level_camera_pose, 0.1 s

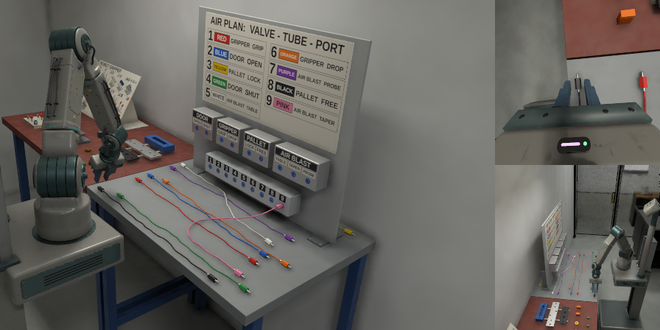R -476 778 1578, -34 87 36, 74 0 68, 26. Base. Camera 1686, 3 40 92, 100 -8 0
R381694644466587536574500568026 B500500500

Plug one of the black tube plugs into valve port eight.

R380695645466587537574500567026
